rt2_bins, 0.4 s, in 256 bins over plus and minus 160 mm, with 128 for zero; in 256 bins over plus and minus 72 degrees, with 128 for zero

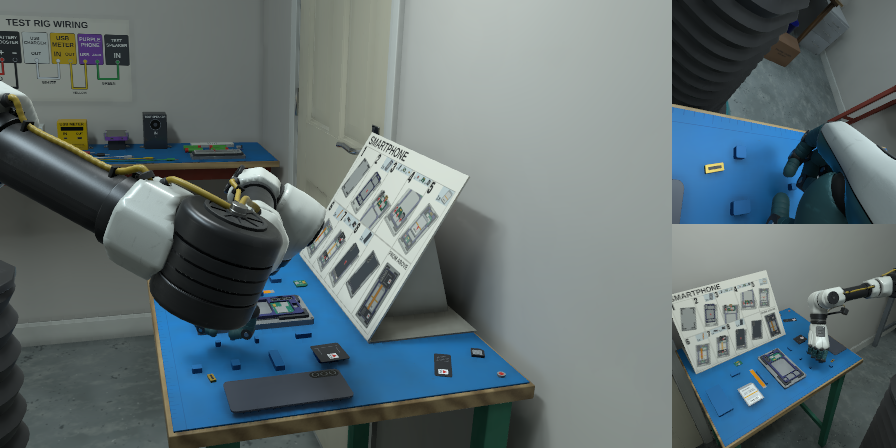R 329 -327 30, 9 1 -100, -13 99 0, 8, tips 17 31 107, 18 63 107, 6 43 74, -10 40 66, -22 39 60. Base. Camera -452 -801 480, 89 35 -28, 38 -93 4

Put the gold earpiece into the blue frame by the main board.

0 96 121 127 129 127 184 234 128 128 128 128 128 128 128 128 128 128 128 128 128 128 128 128 128 128
